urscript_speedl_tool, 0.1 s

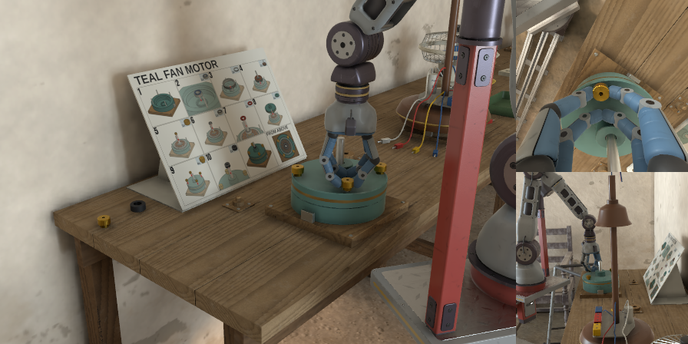R 165 422 1015, 0 100 1, -99 0 12, 17, tips 18 -17 146, 18 16 146, -18 5 141, -18 -5 141. Base. Camera 530, 0 38 93, 100 0 0

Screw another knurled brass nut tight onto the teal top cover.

speedl(in_tool([0.006, -0.037, 0.001, 0.01, -0.01, 2.23]), a=5)
rq_move(250)
set_thumb([0.000, 0.000, 0.000])
set_index([0.000, 0.000, 0.000])
set_middle([0.000, 0.000, 0.000])
set_ring([0.000, 0.000, 0.000])
set_base([0.000, 0.000, 0.00])
